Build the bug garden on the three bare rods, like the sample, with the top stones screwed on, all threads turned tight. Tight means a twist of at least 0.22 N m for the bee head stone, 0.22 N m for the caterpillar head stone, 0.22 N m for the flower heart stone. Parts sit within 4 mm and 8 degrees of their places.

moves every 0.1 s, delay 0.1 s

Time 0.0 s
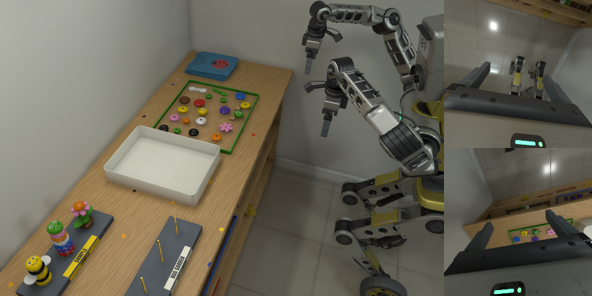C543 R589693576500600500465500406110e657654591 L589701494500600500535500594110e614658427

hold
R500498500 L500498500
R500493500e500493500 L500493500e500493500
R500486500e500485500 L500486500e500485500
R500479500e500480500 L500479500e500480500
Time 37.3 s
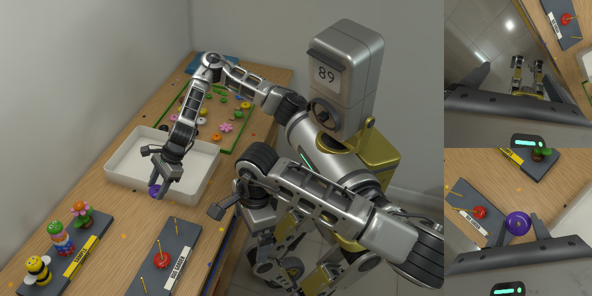C543 R448726439458587474446500584051e493662523 L515668363500600500468500595110e576626327

R517491447500495500500e484491457
R519492448500495500500e487492457
R520493451500495500500e490493459
R518497460499496500500e494495466
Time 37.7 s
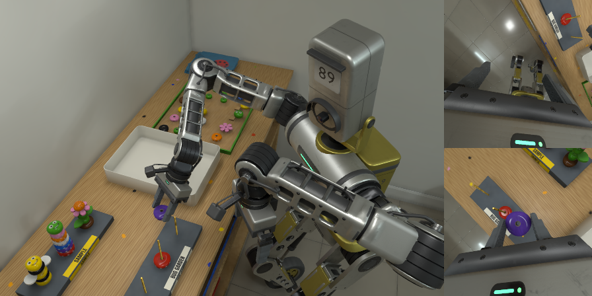C543 R456722416460587470440500580051e486658504 L515668363500600500468500595110e576626327

R514502471499497501500
R507505485500498501500
R502506496500499500500
R500504501
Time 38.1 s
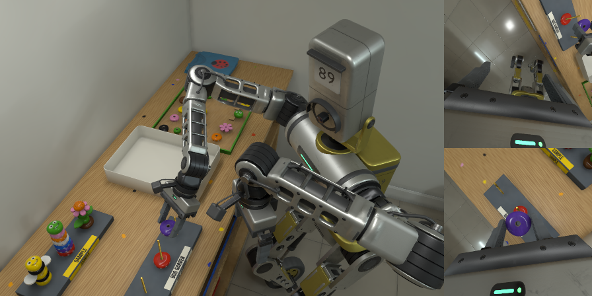C543 R461723405461587469437500578051e484657492 L515668363500600500468500595110e576626327

R500502501
hold
hold
hold
R496500497
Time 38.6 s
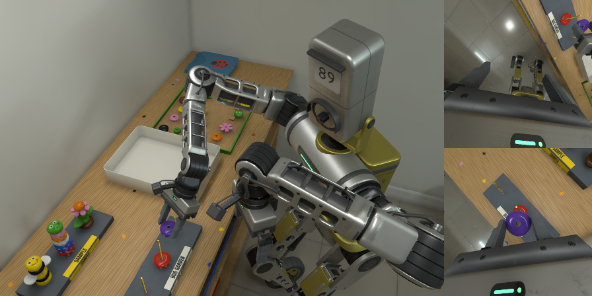C543 R461724405461587469437500578051e484658492 L515668363500600500468500595110e576626327

R491501493
R487502489
R485503488
R488503490
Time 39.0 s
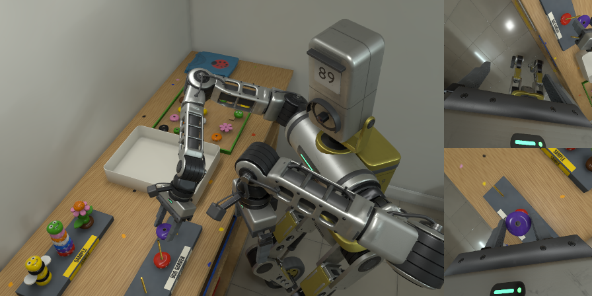C543 R458725403461587469437500578051e483659490 L515668363500600500468500595110e576626327

R492504494
R496504497
R498504499
R499504500
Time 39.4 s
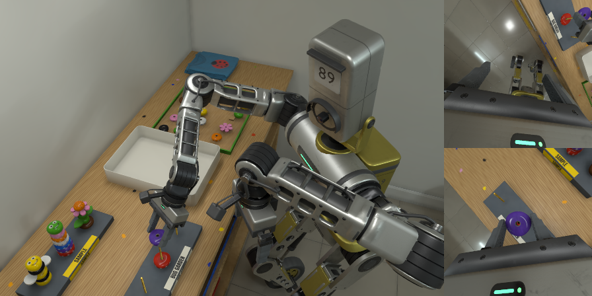C543 R454727400461587469437500578051e483661486 L515668363500600500468500595110e576626327

R500504500
R501505500
R501506500
R500511500
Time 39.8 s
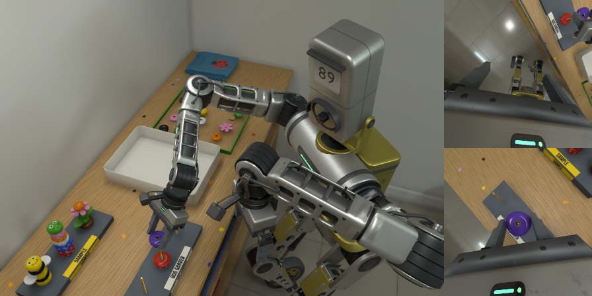C543 R454729400461587469437500578051e482662486 L515668363500600500468500595110e576626327

R500518500
R500527500
R500533500e498514495
R500533500
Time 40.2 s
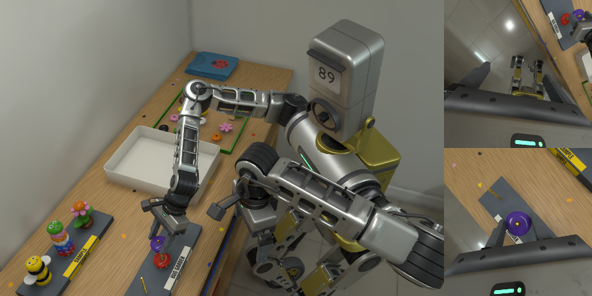C543 R454737399461587469437500578051e482666485 L515668363500600500468500595110e576626327

R500530500
R500524500
R500517500
R500509500
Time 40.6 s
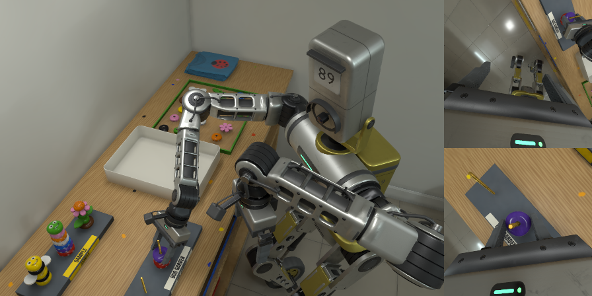C543 R454750399461587469437500578051e481673483 L515668363500600500468500595110e576626328

R500504500
hold
hold
hold
R500500500500500500510
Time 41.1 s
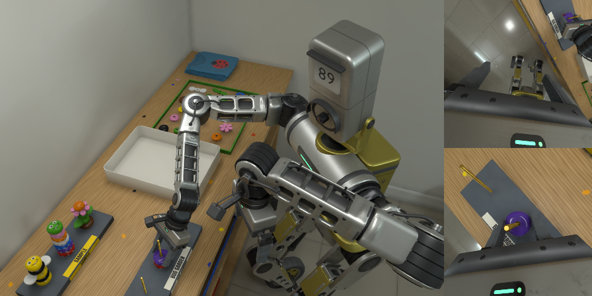C543 R454753399461587469437500578051e481675482 L515668363500600500468500595110e576626328

R500500500500500500509
hold
hold
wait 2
R500492500
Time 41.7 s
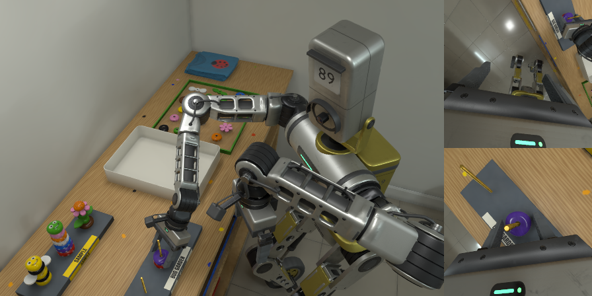C543 R454753399461587469437500578060e481675482 L515668363500600500468500595110e576626328

R500483500
R500468500
R500457501e503472507
R499449503500501500500
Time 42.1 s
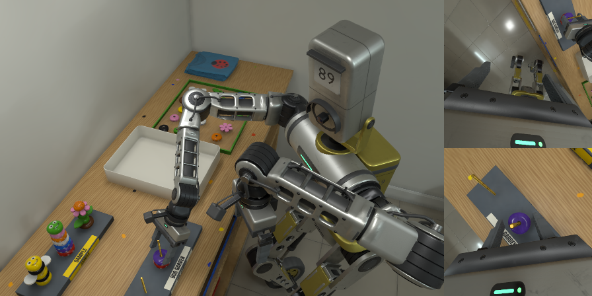C543 R454745399461587469437500578060e481671484 L515668363500600500468500595110e576626328

R497451508500502500500
R492467525500507500500
R487484542500512500500
R485497552500514499500
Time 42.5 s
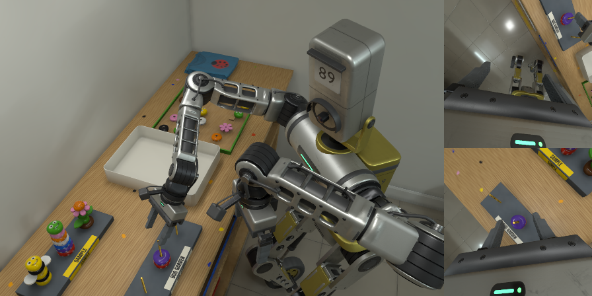C543 R452725405459586470441500581060e483660490 L515668363500600500468500595110e576626327

R486503554500515500500e508498537
R488506555501515500500e510499536
R489506555501515500500e511504536
R490506555500515500500e514505538
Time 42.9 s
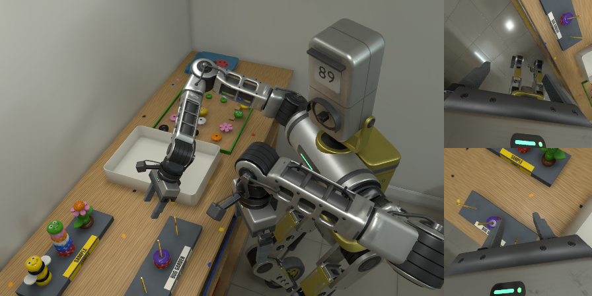C543 R446726428454586480460500592060e487659507 L515668363500600500468500595110e576626327

R493506555500514500500e516505536
R495506555500514500500e518507535
R496506556501514500500e520509535
R498506556501514500500e522508533
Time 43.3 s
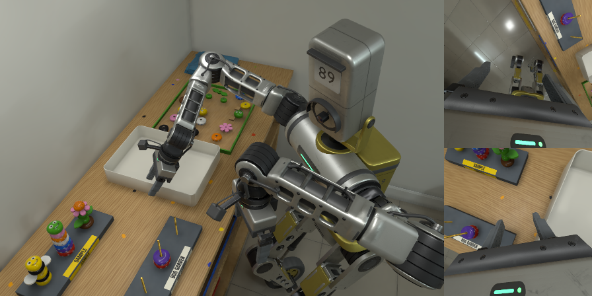C543 R443728452451586490481501598060e494662523 L515668363500600500468500595110e576626327

R500506556500514500500
R502506556500514500500
R504506555500514499500
R506505555501514500500
